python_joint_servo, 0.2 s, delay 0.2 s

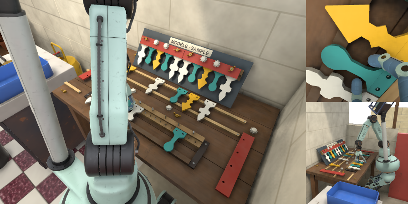R joints -42 16 130 -7 29 50, 223 249 31, -8 1 -100, 100 -3 -8, 86, tips 0 -95 140, 25 14 147, -25 14 147. Torso joints 184. Base. Camera -157 -234 676, 55 43 -71, 60 -80 -2
arm.servo_j([-0.738, 0.279, 2.265, -0.130, 0.512, 0.878])
arm.gripper.move(0.086)
arm.move_thumb(0.000, -0.095, 0.140)
arm.move_index(0.025, 0.014, 0.147)
arm.move_middle(-0.025, 0.014, 0.147)
torso.move(0.184)
base.move(0.000, 0.000, 0.000)

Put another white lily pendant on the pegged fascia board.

arm.servo_j([-0.746, 0.224, 2.256, -0.118, 0.576, 0.871])
arm.gripper.move(0.085)
